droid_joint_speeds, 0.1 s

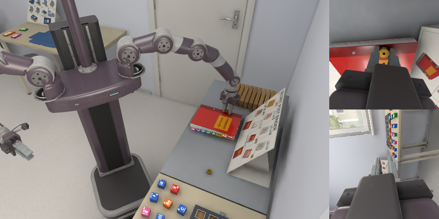R joints 94 59 34 98 -127 -73 75, 220 -340 220, 81 56 -19, -9 -20 -98, 17. L joints 73 79 19 42 1 40 42, 214 675 60, 1 0 -100, 91 43 1, 25. Torso joints 831. Base. Camera 1051 -42 1016, -70 27 -66, 40 92 -5

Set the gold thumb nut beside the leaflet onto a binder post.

[0.00, 0.00, 0.00, 0.00, 0.00, 0.00, 0.00, 0.81, 0.01, 0.07, -0.07, -0.06, 0.03, 0.11, -2.20, 0.83, 0.000, 0.000, 0.000, 0.00]
